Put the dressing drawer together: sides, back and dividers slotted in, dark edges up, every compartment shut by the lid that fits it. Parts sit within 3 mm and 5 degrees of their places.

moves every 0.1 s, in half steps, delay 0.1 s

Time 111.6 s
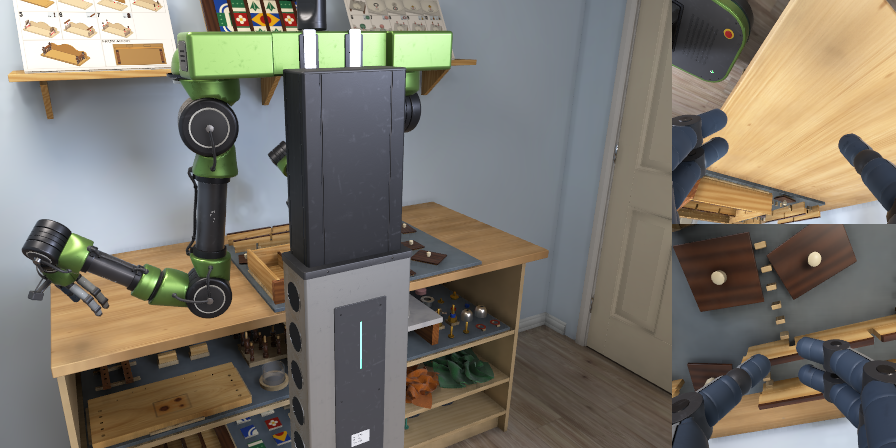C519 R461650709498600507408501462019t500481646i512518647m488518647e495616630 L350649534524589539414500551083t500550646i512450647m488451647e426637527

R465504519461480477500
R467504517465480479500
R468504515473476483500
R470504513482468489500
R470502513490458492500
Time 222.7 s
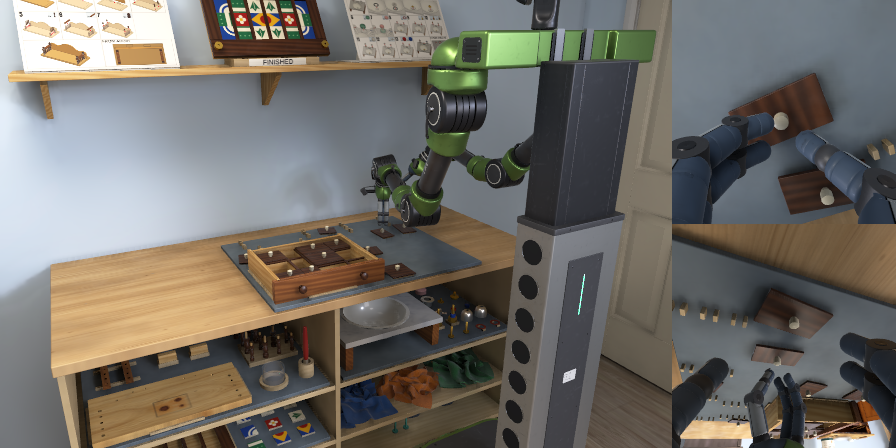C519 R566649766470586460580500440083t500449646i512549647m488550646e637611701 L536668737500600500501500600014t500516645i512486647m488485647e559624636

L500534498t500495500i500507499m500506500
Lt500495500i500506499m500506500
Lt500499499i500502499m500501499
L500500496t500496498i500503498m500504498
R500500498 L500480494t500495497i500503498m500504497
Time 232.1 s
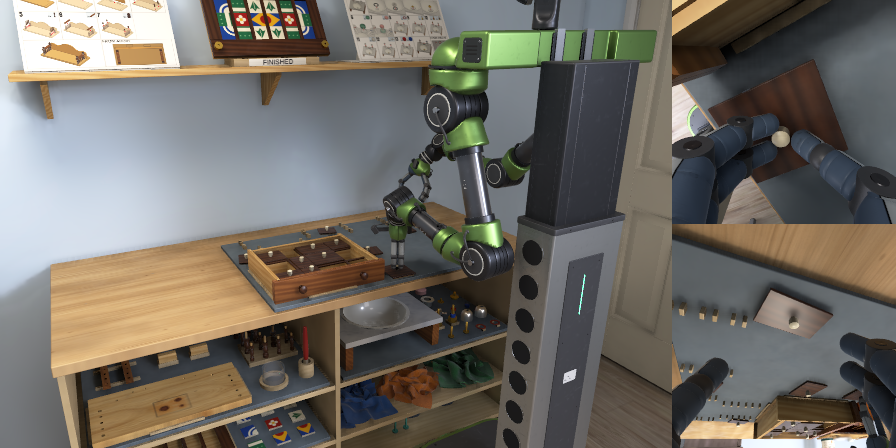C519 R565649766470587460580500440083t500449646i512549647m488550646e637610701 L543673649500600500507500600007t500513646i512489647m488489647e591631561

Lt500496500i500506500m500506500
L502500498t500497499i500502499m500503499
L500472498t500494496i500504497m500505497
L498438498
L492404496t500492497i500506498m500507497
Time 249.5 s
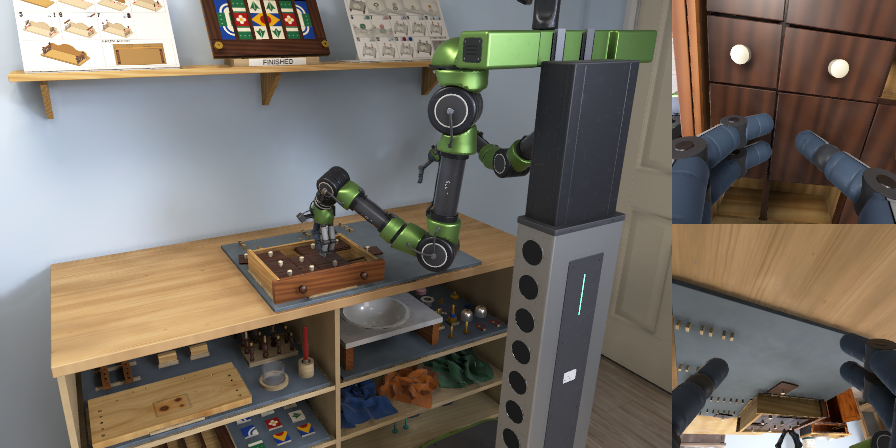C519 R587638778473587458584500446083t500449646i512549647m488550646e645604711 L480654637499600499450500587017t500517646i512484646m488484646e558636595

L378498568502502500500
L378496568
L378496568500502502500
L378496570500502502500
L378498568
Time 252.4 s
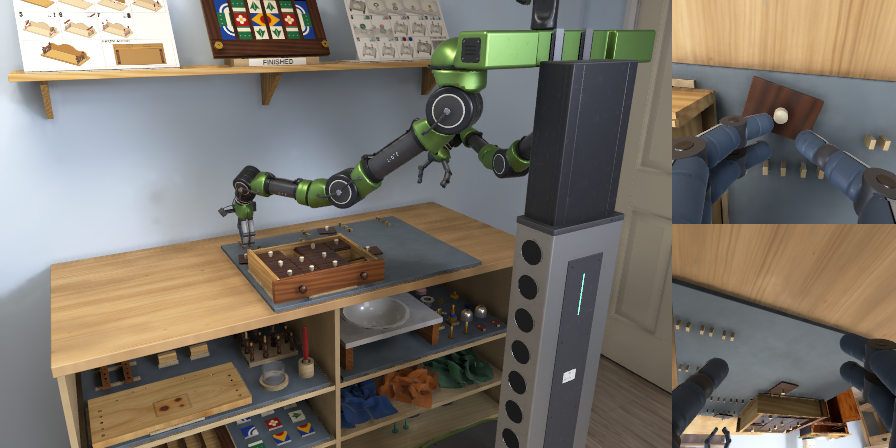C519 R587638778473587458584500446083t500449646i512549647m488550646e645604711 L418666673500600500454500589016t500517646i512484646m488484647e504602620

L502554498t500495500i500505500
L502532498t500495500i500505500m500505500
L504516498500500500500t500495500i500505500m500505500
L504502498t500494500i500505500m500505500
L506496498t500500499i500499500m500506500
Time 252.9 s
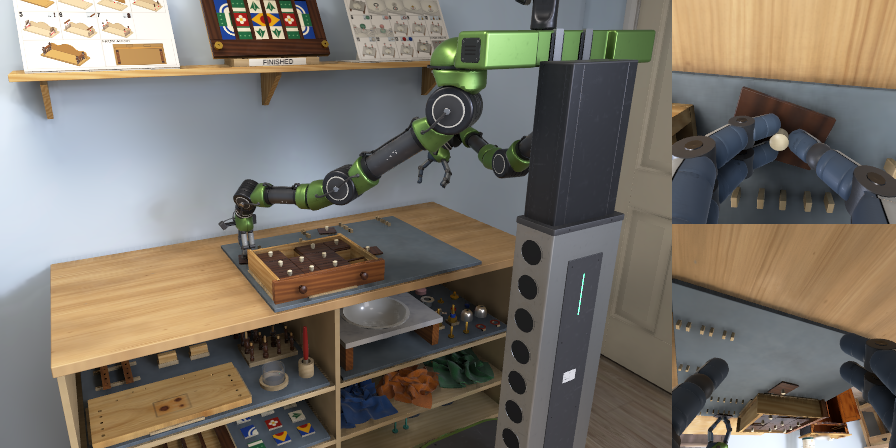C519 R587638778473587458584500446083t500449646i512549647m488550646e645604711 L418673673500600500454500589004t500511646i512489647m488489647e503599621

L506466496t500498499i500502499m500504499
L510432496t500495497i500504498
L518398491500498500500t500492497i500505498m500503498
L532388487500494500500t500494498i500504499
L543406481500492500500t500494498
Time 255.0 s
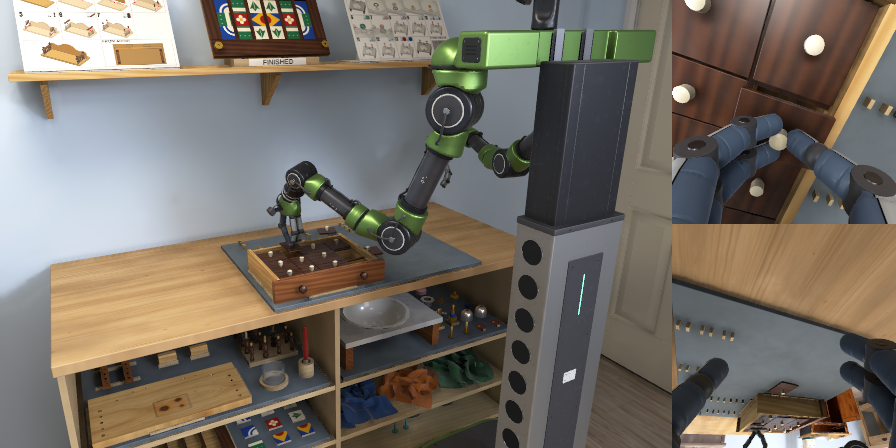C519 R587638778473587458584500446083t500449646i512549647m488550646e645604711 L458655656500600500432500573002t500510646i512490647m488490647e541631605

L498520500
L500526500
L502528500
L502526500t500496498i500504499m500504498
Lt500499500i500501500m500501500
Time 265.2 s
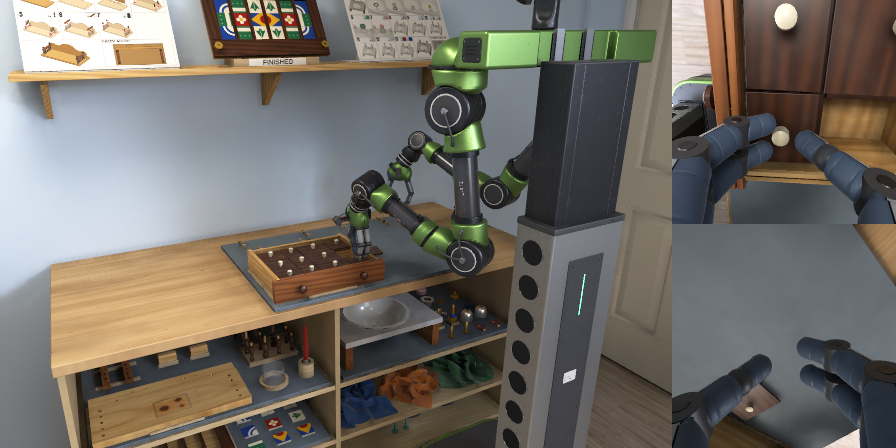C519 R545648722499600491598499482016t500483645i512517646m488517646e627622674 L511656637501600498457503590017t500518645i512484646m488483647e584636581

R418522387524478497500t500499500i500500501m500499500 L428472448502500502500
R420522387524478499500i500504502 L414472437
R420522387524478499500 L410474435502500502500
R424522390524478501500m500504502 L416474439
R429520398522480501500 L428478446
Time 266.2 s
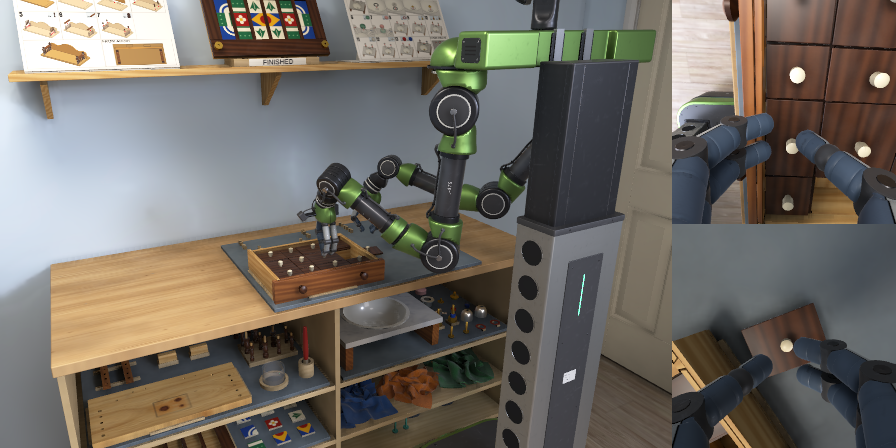C519 R520658690500599516600499505016t500483645i512516647m488516647e619622657 L488649622500600499457501590017t500518646i512484646m488483646e567637590

hold
R502508498
hold
hold
hold
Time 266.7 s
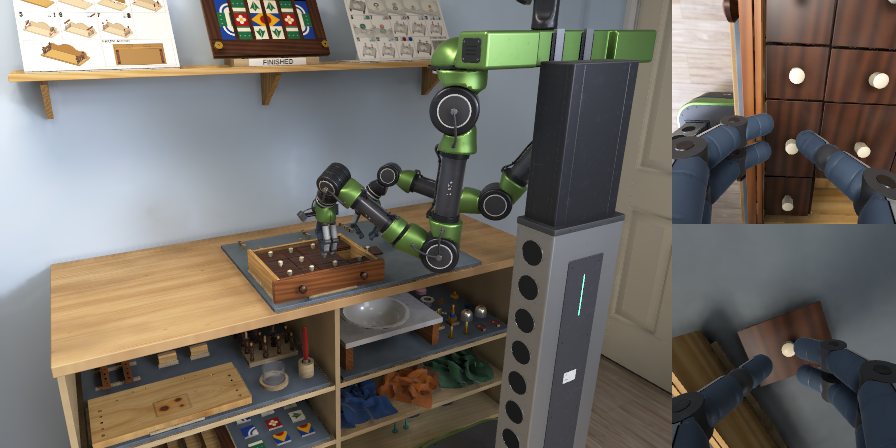C519 R520662689499599517600500506016t500483645i512516647m488516647e620623657 L488649622500600499457501590017t500518646i512484646m488483646e567637590

hold
L504498500
R504498500 L506498502
hold
L504498502
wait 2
R504526500
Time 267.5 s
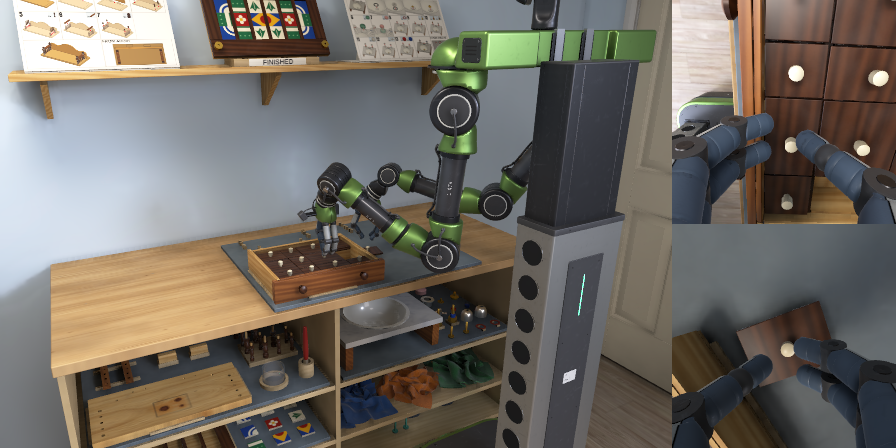C519 R520662689499599517600500506016t500483645i512516647m488516647e620623657 L488649622500600499457501590017t500518646i512484646m488483646e568637590

R504554500t500503500i500496500m500495500
R506566500t500504500i500495500m500494500
R504554500i500495500
R504532500t500504501i500495500m500494500
R502516498t500504501i500495500m500494500
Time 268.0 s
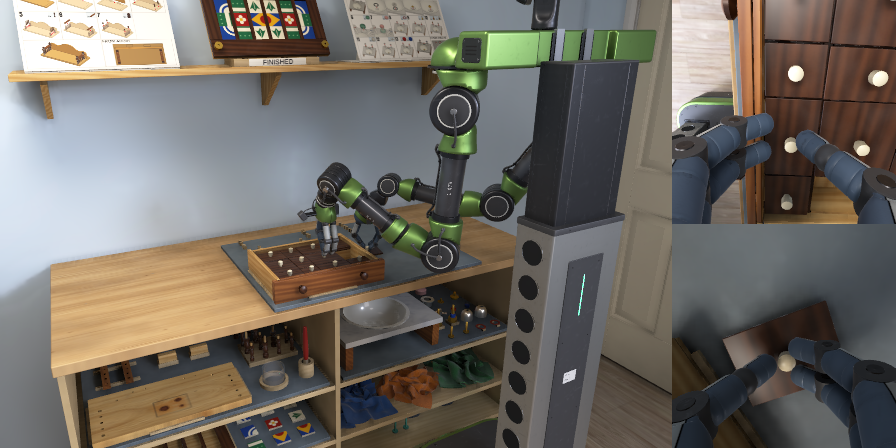C519 R520673689499599517600500506007t500486645i512511647m488511647e621624657 L488649622500600499457501590017t500518646i512484646m488483646e568637590

Rt500499500i500495500m500497500
R502498498i500494500m500500499
R502470500t500505498i500498499m500497499
R502434500t500509497i500497498m500495498
R502398500i500500499m500496499
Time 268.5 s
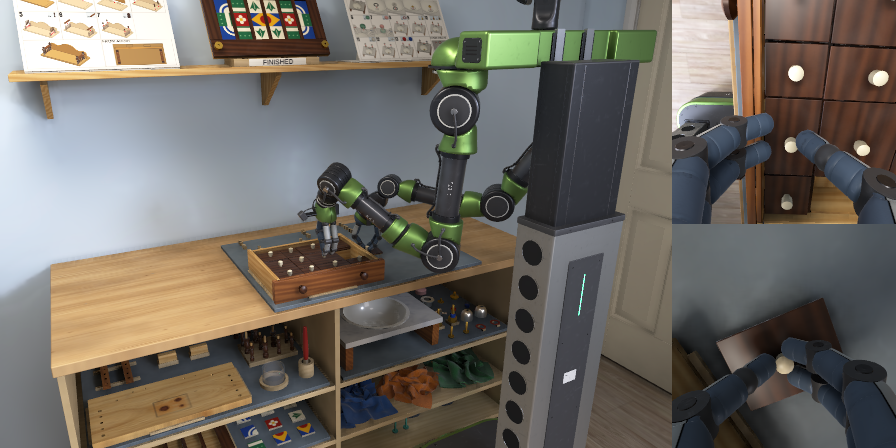C519 R520669689499599517600500506003t500488645i512508647m488509647e621624657 L488649622500600499457501590017t500518646i512484646m488483646e567637590

R504388498t500505499i500498499
R502404496500496500500i500497498
R500432492500490500500t500503499i500496498
R495460484500478500500
R493478478500468500500
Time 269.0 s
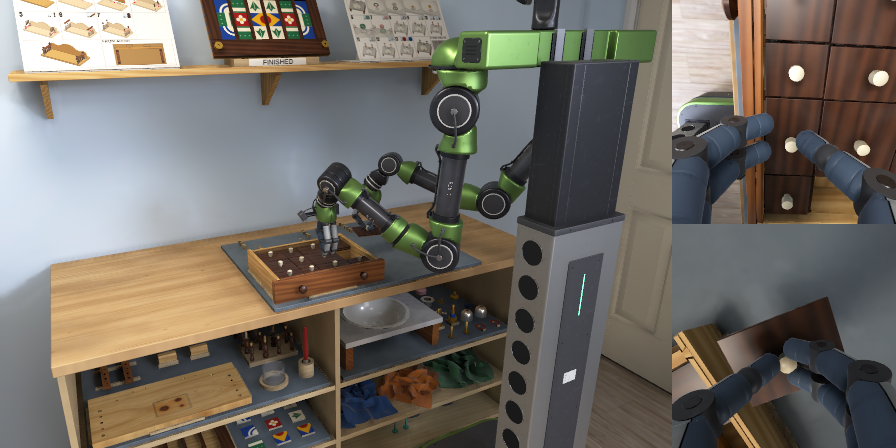C519 R520652688498599517599500511003t500489646i512508647m488509647e618622657 L488649622500600499457501590017t500518646i512484646m488483646e568637590

R491488472500460500500
R491492468500456500500m500495498
R489494466500452500500
R489496466500450500500t500504498
R487496466500450500500
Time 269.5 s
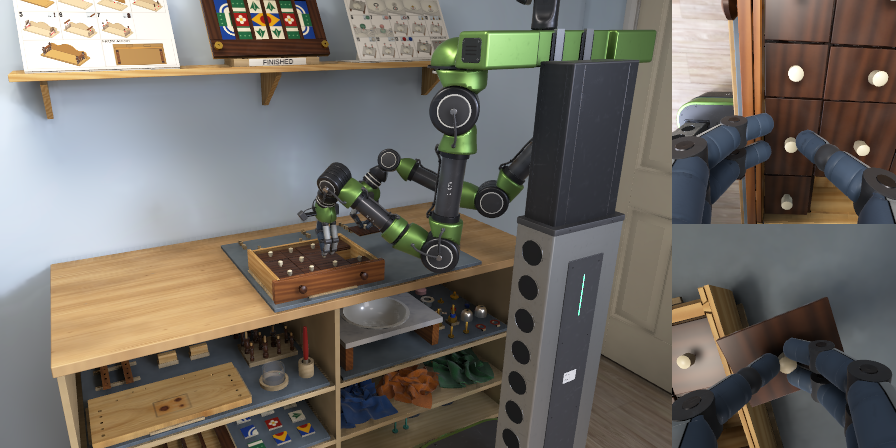C519 R517651682493599516591500541003t500489645i512508647m488509647e617621658 L488649622500600499457501590017t500518646i512484646m488483646e568637590

R487496466500452500500
R487496466500452502500
R489496466498452502500
R489496466498450502500
R489496466498450500500
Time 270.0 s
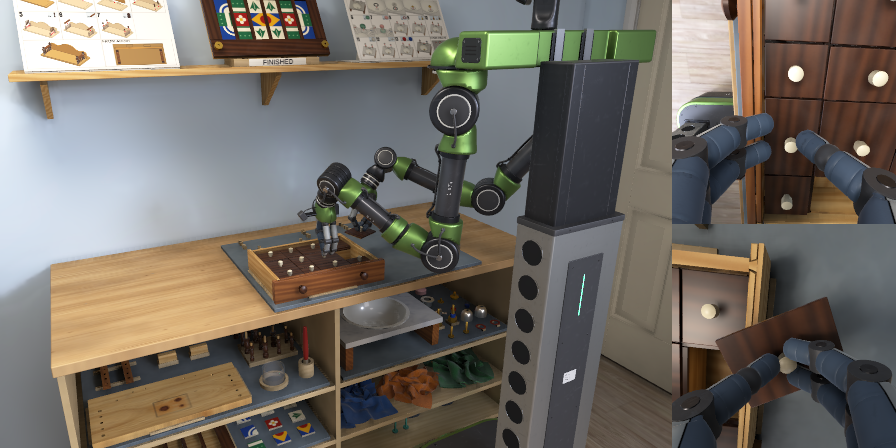C519 R514650675487599512569500572003t500489645i512508646m488509647e614619658 L488649622500600499457501590017t500518646i512484646m488483646e568637590

R489496466500450500500
R487494466500452500500
R487496466500452500500
R487496466500452500500
R489496466500450500500
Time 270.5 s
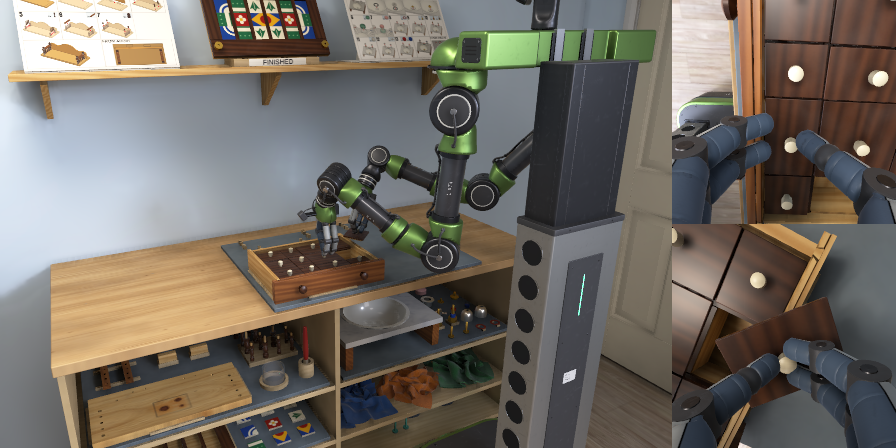C519 R511650669485599507544500590003t500489645i512508646m488509647e609615659 L488649622500600499457501590017t500518646i512484646m488483646e568637590

R489494466500450500500
R487494466498450500500
R487496466498452500500
R487496466498452500500
R487496466500452502500
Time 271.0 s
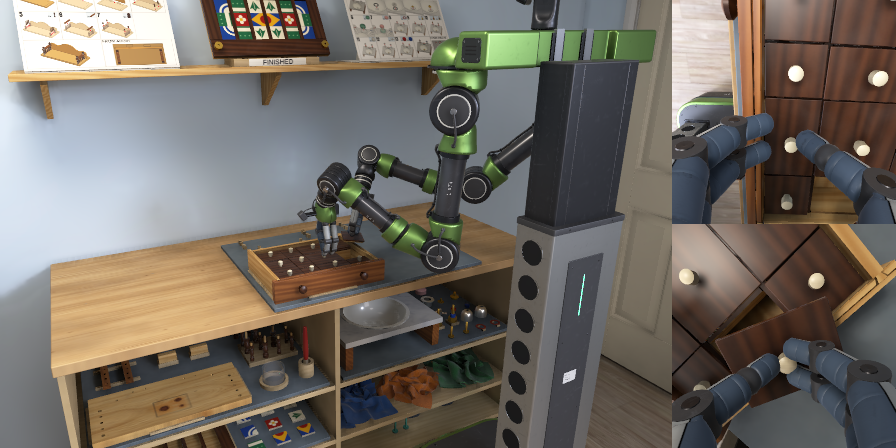C519 R507649661483599500507501600003t500489645i512508646m488509647e602609659 L488649622500600499457501590017t500518646i512484646m488483646e568637590

R489498468500452502500
R489500470500454500500
R493504476500464500500
R495510482500474500500
R500522490500486500500
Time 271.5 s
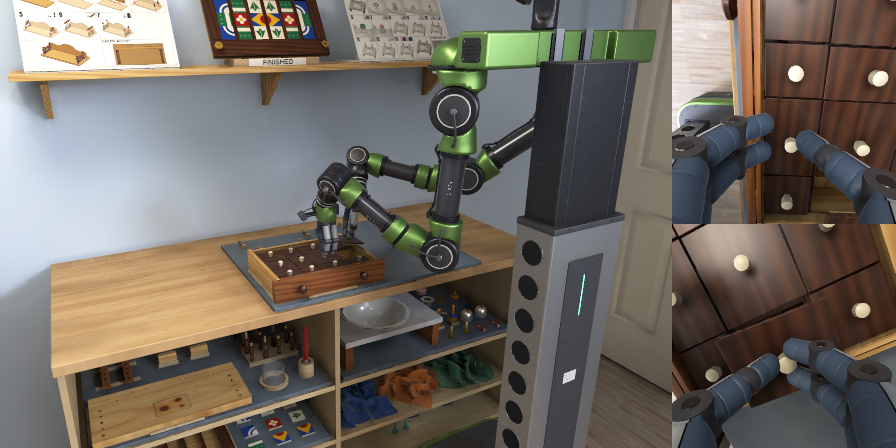C519 R505650656483598496481501598003t500489645i512508646m488509647e596602658 L488649622500600499457501590017t500518646i512484646m488483646e568637590

R500530494500492500500
R502524498
hold
hold
hold
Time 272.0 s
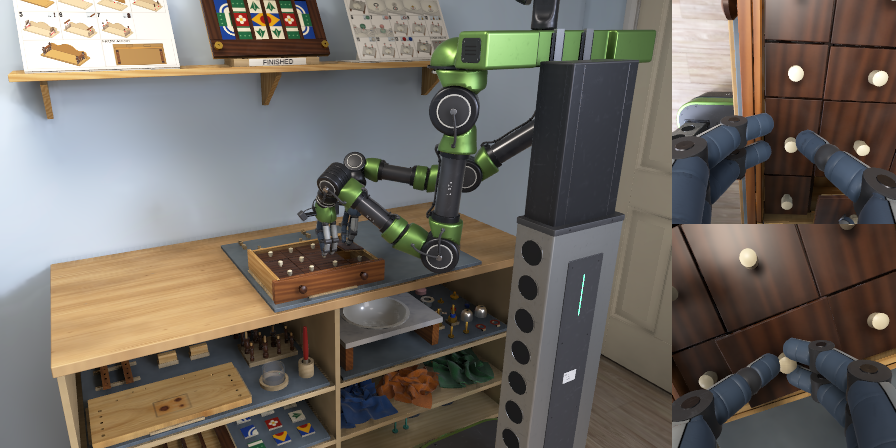C519 R505654655483599495477501597003t500489645i512508646m488509647e595601658 L488649622500600499457501590017t500518646i512484646m488483646e568637590

hold
R502506496512502492500 L478490491502488496500t500508500i500491500m500492500
R502512492520502485500 L453480482504474494500t500517500i500483500m500483500
R500520492520502485500 L429472472506462492500t500524500i500476500m500476500
R500524494 L417470469508458492500t500527500i500473500m500473500
R504528498 L413468467508454492500i500480500m500480500
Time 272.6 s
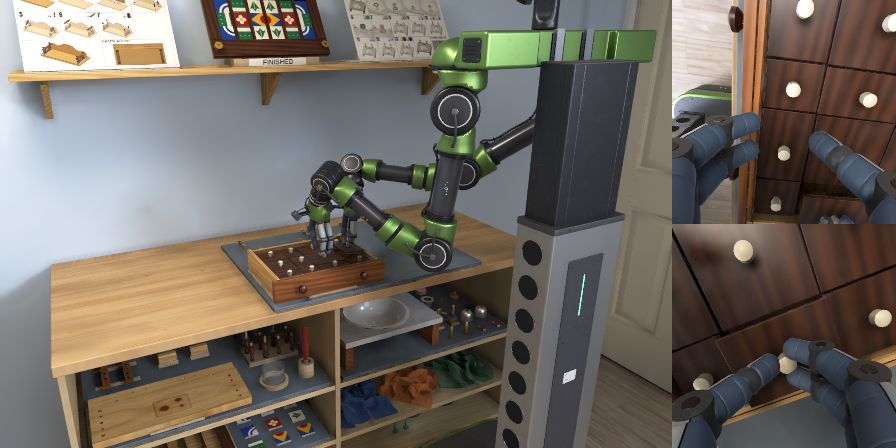C519 R504658655491599505478493597003t500489645i512508646m488509647e592597655 L478646619504600503442500582060t500540646i512462647m488462647e558636591

R506524500t500503499m500496498 L411466467508454492500
R506516500t500501500i500499500m500499500 L413464469508454492500
R504506500500500500500t500499500i500501500m500501500 L415466469508456494500
Rt500498500i500502500m500502500 L423470470508458496500
R504496498t500497500i500504500m500504500 L433474472508464496500
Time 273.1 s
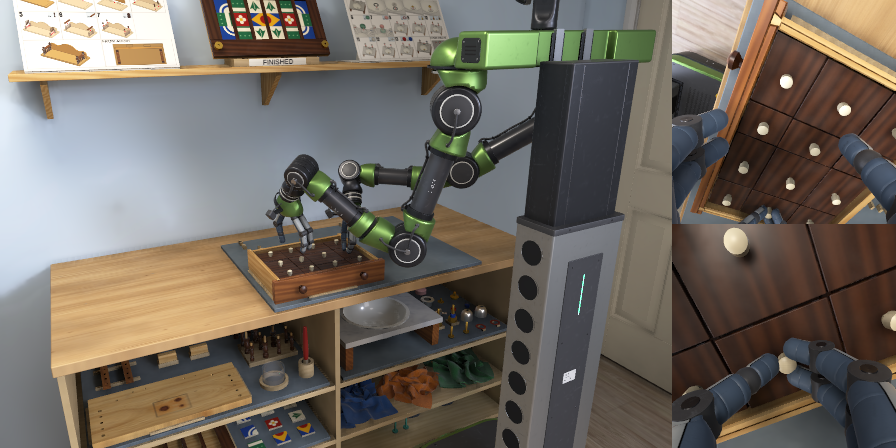C519 R505661655491599505478493597004t500487645i512509647m488510647e591597655 L462640613508599510421501562083t500551646i512451647m488451647e541632591

R504476500500502500500t500496500i500505500m500505500 L455482479506474498500
R504452500500506500500i500506500m500506500 L478488489
R504430500500514500500t500489500i500512500m500512500
R506420498500524500500t500482500i500519500m500518500
R504414498500532500500t500481500i500520500m500519500
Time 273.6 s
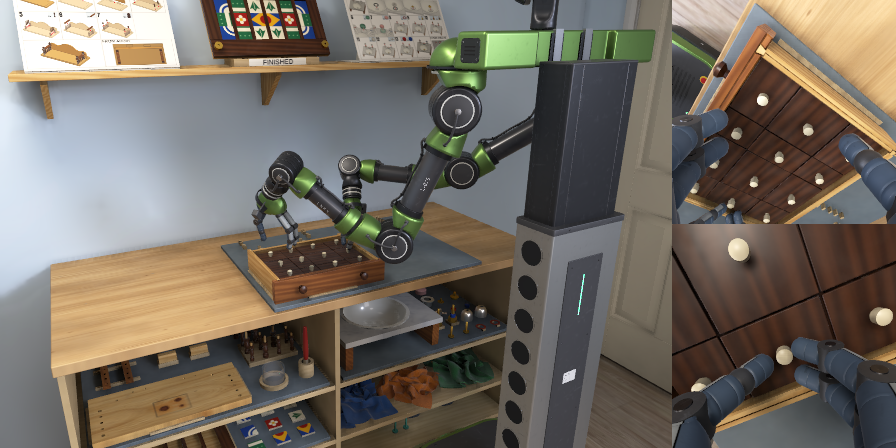C519 R505654655491599506483493598021t500480646i512518647m488519647e593598655 L454637610508599514413500550083t500551646i512451647m488451647e536631591

R504412498500538500500
R502410498500540500500
R502412498500540500500
R504420498500536500500
R504428498500532500500
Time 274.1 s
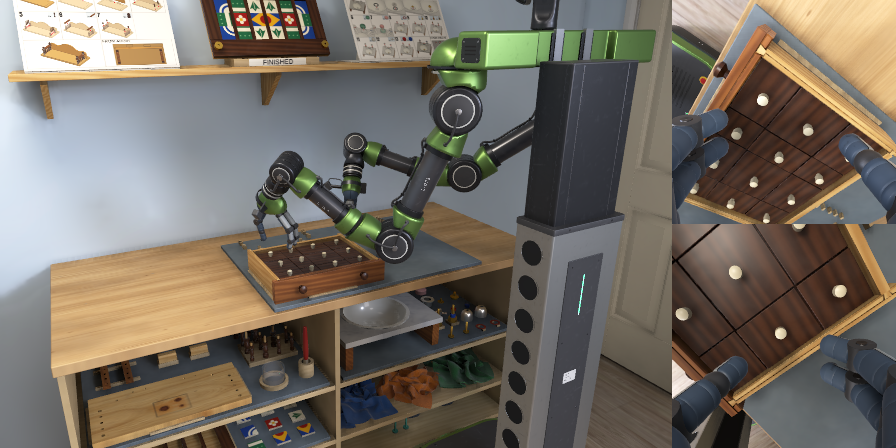C519 R505636655493599508509493599054t500464645i512535647m488535647e594600655 L454637610508599514413500550083t500551646i512451647m488451647e536631591

R504452498500522500500
R504472498
hold
L502498500
hold
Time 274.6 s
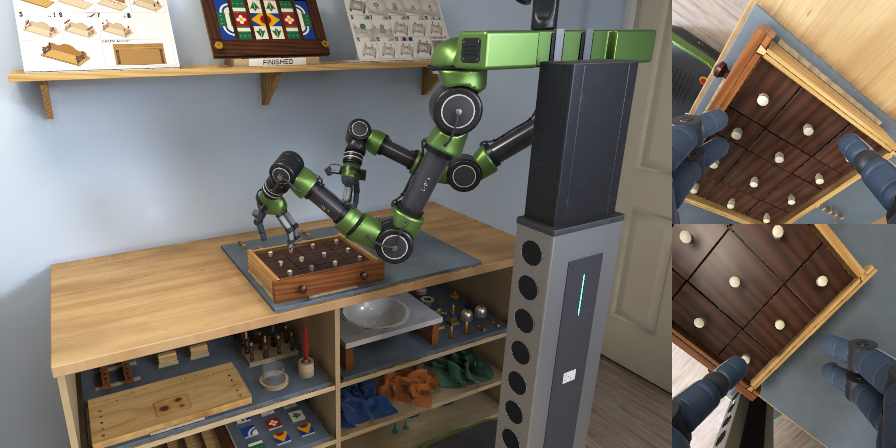C519 R505628655494599508521493597055t500464645i512536647m488535647e593599654 L454637610508599514413500550083t500551646i512451647m488451647e536631591

hold
hold
hold
hold
hold
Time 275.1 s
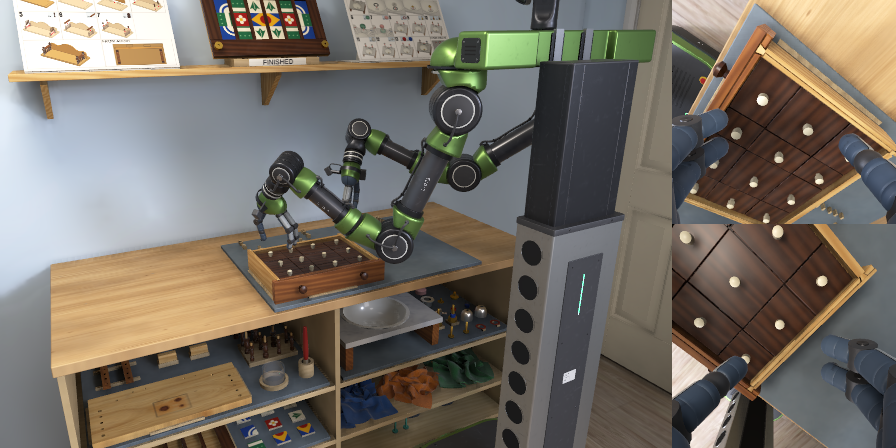C519 R505628655494599509521493597055t500464645i512536647m488535647e593599654 L454637611508599514413500550083t500551646i512451647m488451647e536631591

hold
hold
hold
hold
hold
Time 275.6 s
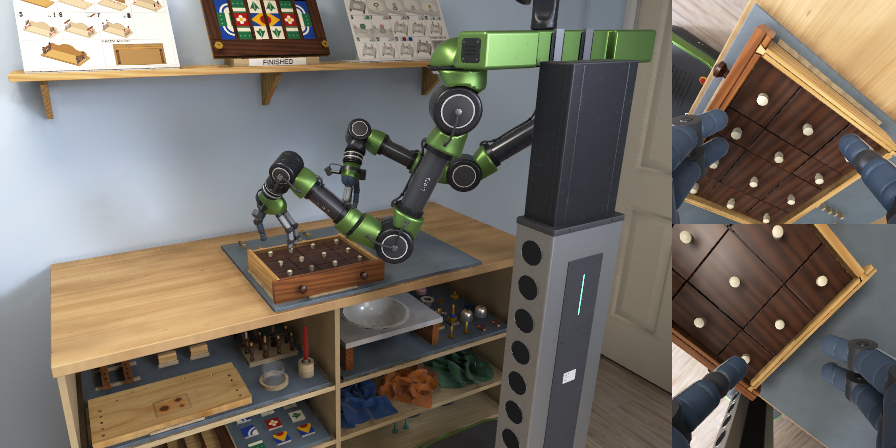C519 R505628655494599509521493597055t500464645i512536647m488535647e593599654 L454637611508599514413500550083t500551646i512451647m488451647e536631591

done
